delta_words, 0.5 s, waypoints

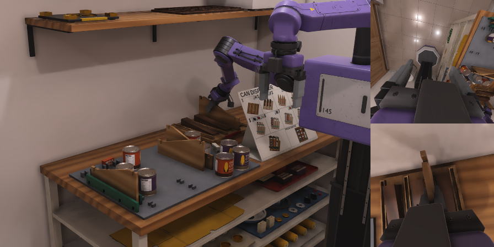R 131 636 2153, -41 81 41, 71 0 70, 13. L 256 311 1152, 0 100 0, -70 0 71, 94. Base. Camera 1599, 0 31 95, 100 -1 0

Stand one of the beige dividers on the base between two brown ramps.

R down 1 near 1 tipaway 0 open 10 L near 1 tipaway 0 B500500500
